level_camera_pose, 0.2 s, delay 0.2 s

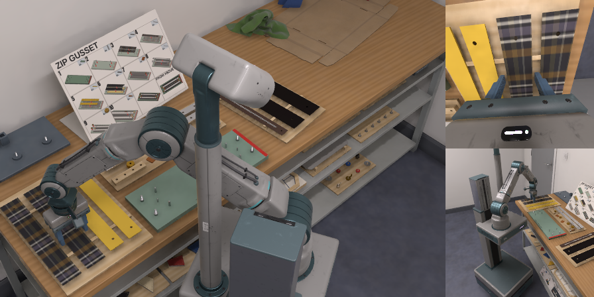R -409 1343 965, 0 100 1, -75 0 -67, 63. Base. Camera 1379, 0 72 69, 100 0 0
R398836491500600501425500433063 B500500500

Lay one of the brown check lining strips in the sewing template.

R398838491499600501426500433063
